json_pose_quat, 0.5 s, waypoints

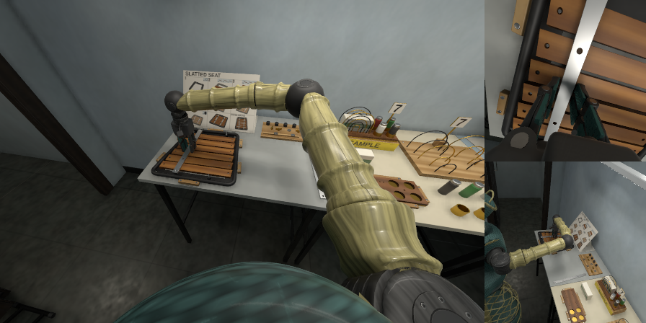R 839 17 34, 0 0 -100, -48 -88 0, 32. Base. Head -18 45. Camera 128 -26 594, 67 -22 -71, -31 -95 0
{"arm": {"position": [0.839, 0.017, 0.034], "rotation": [0.001, 0.969, -0.248, 0.000], "gripper": 0.032}, "base": [0.000, 0.000, 0.000], "head": [-0.316, 0.785]}

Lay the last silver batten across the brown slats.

{"arm": {"position": [0.820, -0.017, 0.075], "rotation": [0.001, 0.969, -0.246, -0.002]}, "base": [0.000, 0.000, -0.001], "head": [-0.314, 0.785]}
